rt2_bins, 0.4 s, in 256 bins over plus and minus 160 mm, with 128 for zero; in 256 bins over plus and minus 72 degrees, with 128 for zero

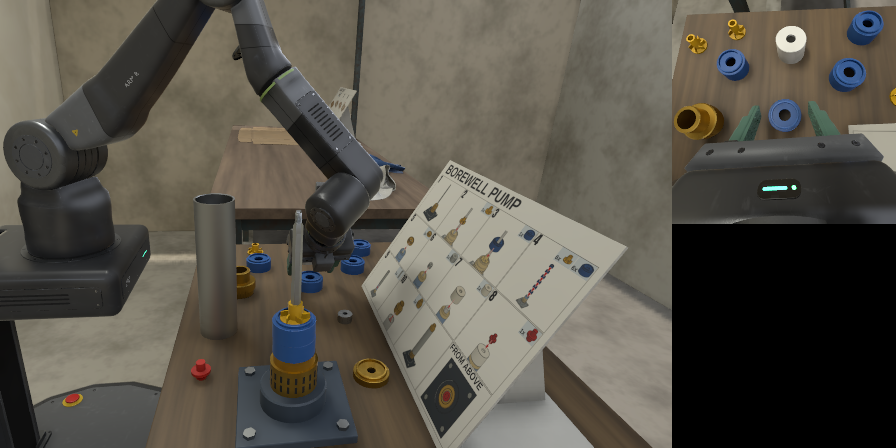R 511 -76 764, -7 64 -76, 99 10 0, 68. Base. Camera 406 -839 1129, 18 92 -33, 98 -17 6

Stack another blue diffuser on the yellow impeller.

0 128 128 112 128 128 129 97 128 128 128
